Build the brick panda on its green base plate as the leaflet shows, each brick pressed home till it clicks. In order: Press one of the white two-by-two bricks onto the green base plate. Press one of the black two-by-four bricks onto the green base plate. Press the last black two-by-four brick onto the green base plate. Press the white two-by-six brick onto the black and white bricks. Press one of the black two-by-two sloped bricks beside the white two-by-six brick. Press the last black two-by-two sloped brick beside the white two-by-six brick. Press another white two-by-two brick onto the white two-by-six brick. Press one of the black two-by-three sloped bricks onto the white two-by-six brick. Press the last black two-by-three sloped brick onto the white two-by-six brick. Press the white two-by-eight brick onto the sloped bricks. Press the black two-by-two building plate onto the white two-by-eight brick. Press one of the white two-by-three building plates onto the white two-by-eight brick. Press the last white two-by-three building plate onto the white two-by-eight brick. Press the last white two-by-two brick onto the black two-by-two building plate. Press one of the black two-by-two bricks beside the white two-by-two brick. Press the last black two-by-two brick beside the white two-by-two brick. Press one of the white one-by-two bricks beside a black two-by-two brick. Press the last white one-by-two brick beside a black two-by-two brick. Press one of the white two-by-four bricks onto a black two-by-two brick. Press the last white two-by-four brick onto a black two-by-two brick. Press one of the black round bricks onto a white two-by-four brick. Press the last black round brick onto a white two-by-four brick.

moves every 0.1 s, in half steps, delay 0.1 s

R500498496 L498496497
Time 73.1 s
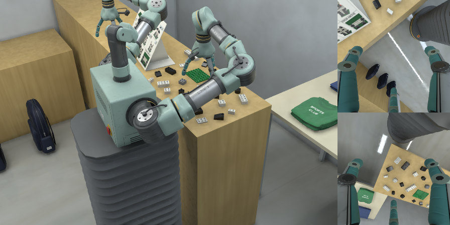C537 R525702588500600500458500591142t500418647i571541647m429541647e553666527 L417702693500600500542500409142t500582647i571459647m429459647e477659662

R519498478500506500500
R552498448500516500500
R578498418500524500500
R588498400500528500500 L501496494
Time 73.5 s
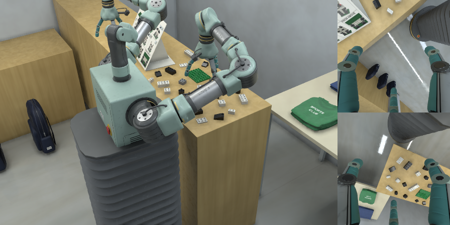C537 R530702584500600500463500593142t500418647i571541647m429541647e554666524 L417702693500600500542500409142t500582647i571459647m429459647e477659662

R586498392500530500500
R578496392500530500500
R570496390500530500500
R563498390499530498500
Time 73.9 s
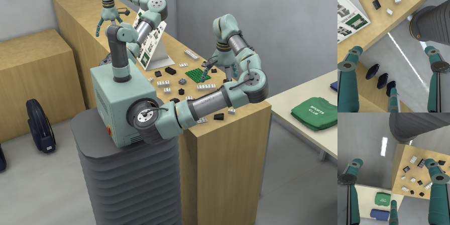C537 R547702564499600500482500598142t500418647i571541647m429541647e559667499 L417702692500600500542500409142t500582647i571459647m429459647e477659662

R557498384499530498500
R552498383499530498500
R544498378500528500500
R537498378500528500500
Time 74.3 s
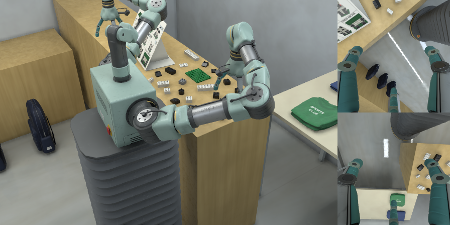C537 R555702547500600500497500600142t500418647i571541647m429541647e558668483 L417702693500600500542500409142t500582647i571459647m429459647e476659662

R529498378500530500500
R523498379500530500500
R516498379500530500500
R509498379498530501500
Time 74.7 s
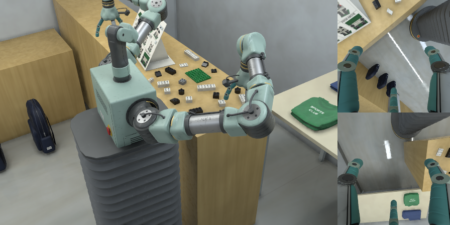C537 R561703526500600501515499599142t500418647i571541647m429541647e553670464 L417702693500600500542500409142t500582647i571459647m429459647e477659662

R502498379498530501500
R494498381497530499500
R488498383499530498500
R482498384499528498500e432510415
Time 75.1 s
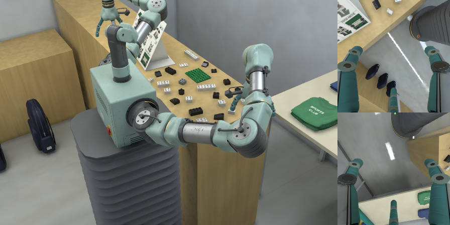C537 R561703503500600500534500594142t500418647i571541647m429541647e542674442 L417702692500600500542500409142t500582647i571459647m429459647e477659662

R476496387500528500500e427510418
R470496392500528500500e424508425
R466498401498528501500e430514433
R465498411498526501500
